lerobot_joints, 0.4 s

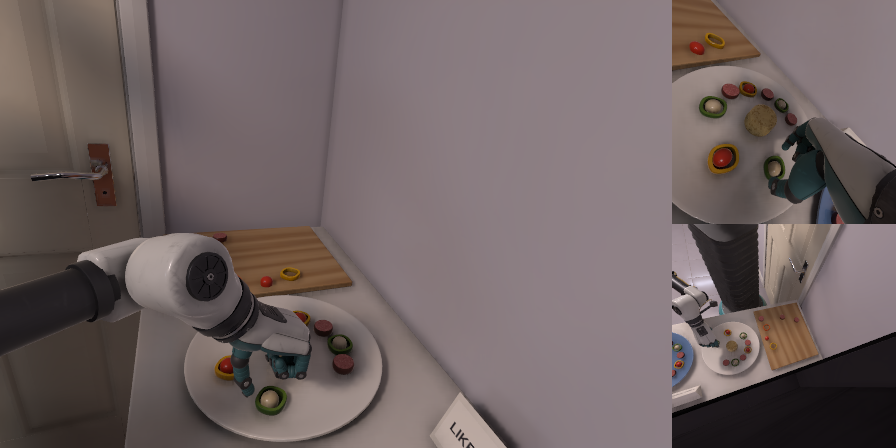R joints -9 51 99 32 -53 30, 421 -502 46, 0 0 -100, 96 -29 0, 29, tips 15 17 124, 15 77 125, 6 44 74, -10 40 66, -21 39 60. Torso joints 438. Base. Camera 157 -765 432, 75 53 -39, 61 -79 11
{"j1.pos": -9.4, "j2.pos": 51.3, "j3.pos": 99.4, "j4.pos": 32.5, "j5.pos": -53.2, "j6.pos": 30.4, "grip.pos": 30, "thumb_x.pos": 14.7, "thumb_y.pos": 16.7, "thumb_z.pos": 124.1, "index_x.pos": 15.0, "index_y.pos": 77.1, "index_z.pos": 125.3, "middle_x.pos": 6.4, "middle_y.pos": 43.7, "middle_z.pos": 74.3, "ring_x.pos": -9.7, "ring_y.pos": 40.3, "ring_z.pos": 66.2, "little_x.pos": -21.5, "little_y.pos": 39.0, "little_z.pos": 59.9, "t1.pos": 438.1, "forward.pos": 0.0, "left.pos": 0.0, "turn_left.pos": 0.0}

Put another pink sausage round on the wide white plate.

{"j1.pos": -3.3, "j2.pos": 42.4, "j3.pos": 109.3, "j4.pos": 28.8, "j5.pos": -66.5, "j6.pos": 23.7, "grip.pos": 31, "thumb_x.pos": 14.7, "thumb_y.pos": 16.6, "thumb_z.pos": 124.1, "index_x.pos": 15.0, "index_y.pos": 77.2, "index_z.pos": 125.3, "middle_x.pos": 6.5, "middle_y.pos": 43.7, "middle_z.pos": 73.8, "ring_x.pos": -9.7, "ring_y.pos": 40.4, "ring_z.pos": 66.2, "little_x.pos": -21.4, "little_y.pos": 38.8, "little_z.pos": 59.2, "t1.pos": 438.1, "forward.pos": -0.1, "left.pos": 0.0, "turn_left.pos": 0.0}
